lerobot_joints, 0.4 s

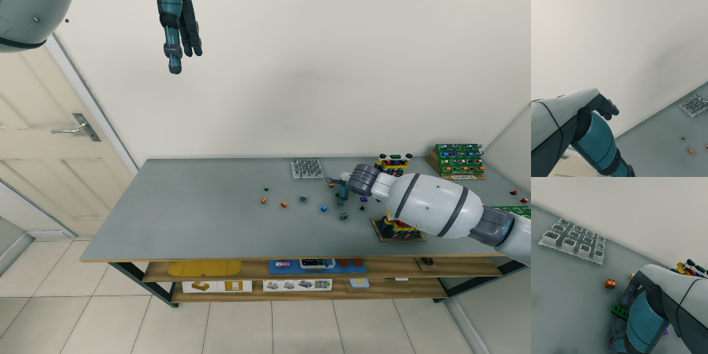R joints 70 58 -70 105 29 -68 77, 721 -341 0, 0 0 -100, 93 -38 0, 15, tips 25 33 133, 26 83 135, 9 54 93. L joints 111 42 -50 113 69 -111 57, 655 159 553, 0 0 -100, -100 0 0, 119, tips 21 14 152, 30 -130 154, 6 -130 154. Torso joints 497. Base. Camera 187 -1 647, 72 -1 -70, -2 -100 0
{"right_j1.pos": 69.8, "right_j2.pos": 58.0, "right_j3.pos": -69.8, "right_j4.pos": 104.6, "right_j5.pos": 29.3, "right_j6.pos": -68.4, "right_j7.pos": 77.1, "right_grip.pos": 12, "right_thumb_x.pos": 24.6, "right_thumb_y.pos": 33.3, "right_thumb_z.pos": 133.1, "right_index_x.pos": 25.6, "right_index_y.pos": 82.8, "right_index_z.pos": 135.0, "right_middle_x.pos": 8.5, "right_middle_y.pos": 54.0, "right_middle_z.pos": 92.9, "left_j1.pos": 110.5, "left_j2.pos": 42.2, "left_j3.pos": -50.1, "left_j4.pos": 113.1, "left_j5.pos": 69.0, "left_j6.pos": -111.2, "left_j7.pos": 57.3, "left_grip.pos": 100, "left_thumb_x.pos": 21.5, "left_thumb_y.pos": 13.6, "left_thumb_z.pos": 151.9, "left_index_x.pos": 29.9, "left_index_y.pos": -129.6, "left_index_z.pos": 153.6, "left_middle_x.pos": 5.8, "left_middle_y.pos": -130.1, "left_middle_z.pos": 154.5, "t1.pos": 496.6, "forward.pos": 0.0, "left.pos": 0.0, "turn_left.pos": 0.0}

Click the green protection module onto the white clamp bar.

{"right_j1.pos": 69.8, "right_j2.pos": 58.0, "right_j3.pos": -69.8, "right_j4.pos": 104.6, "right_j5.pos": 29.4, "right_j6.pos": -68.4, "right_j7.pos": 77.1, "right_grip.pos": 6, "right_thumb_x.pos": 24.6, "right_thumb_y.pos": 38.3, "right_thumb_z.pos": 133.1, "right_index_x.pos": 26.2, "right_index_y.pos": 76.7, "right_index_z.pos": 135.0, "right_middle_x.pos": 8.5, "right_middle_y.pos": 54.0, "right_middle_z.pos": 93.0, "left_j1.pos": 110.5, "left_j2.pos": 42.2, "left_j3.pos": -50.1, "left_j4.pos": 113.1, "left_j5.pos": 69.0, "left_j6.pos": -111.2, "left_j7.pos": 57.3, "left_grip.pos": 100, "left_thumb_x.pos": 21.5, "left_thumb_y.pos": 13.6, "left_thumb_z.pos": 151.9, "left_index_x.pos": 29.9, "left_index_y.pos": -129.6, "left_index_z.pos": 153.6, "left_middle_x.pos": 5.8, "left_middle_y.pos": -130.1, "left_middle_z.pos": 154.5, "t1.pos": 496.6, "forward.pos": 0.0, "left.pos": 0.0, "turn_left.pos": 0.0}
